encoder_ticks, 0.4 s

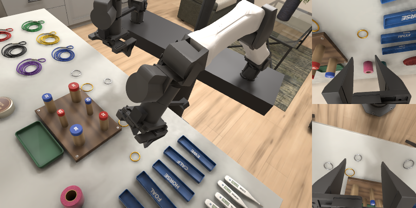R joints 25 27 85 68 90 25, 369 -134 136, 0 0 -100, 0 100 0, 75. L joints 16 53 53 46 90 1, 600 145 97, 47 -13 -88, 26 97 0, 46. Camera 853 284 574, -60 -28 -75, -56 81 14
2334,2353,3015,2820,3071,2331,75,2231,2647,2650,2566,3077,2061,46

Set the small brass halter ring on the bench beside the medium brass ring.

2334,2353,3015,2820,3071,2331,75,2232,2694,2657,2504,3071,2049,46
